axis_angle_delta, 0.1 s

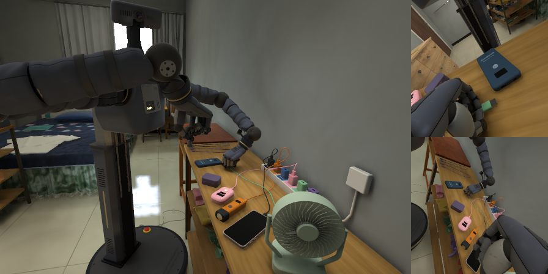R 400 -270 274, 0 0 -100, 29 96 0, 0, tips 21 44 80, 17 48 125, 7 44 74, -10 40 66, -21 35 61. L 424 211 -5, -9 6 -99, 77 64 -3, 0, tips 18 -37 105, 19 -52 107, 7 -44 70, -10 -41 62, -21 -40 56. Base. Camera 593 -754 442, -29 92 -28, 95 30 3

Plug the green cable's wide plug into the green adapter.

right position: 0.0 0.0 0.0; thumb: 0.0 0.0 0.0; index: 0.0 0.0 0.0; middle: 0.0 0.0 0.0; ring: 0.0 0.0 0.0; little: 0.0 0.0 0.0
left position: 0.0 0.1 0.4; rotation: 0.22 0.79 -0.58 0.1; thumb: 0.0 -0.2 -0.1; index: 0.1 0.3 -0.2; middle: 0.0 0.0 0.0; ring: 0.0 0.0 0.0; little: 0.0 0.0 0.0
base: 0.0 0.0 0.0
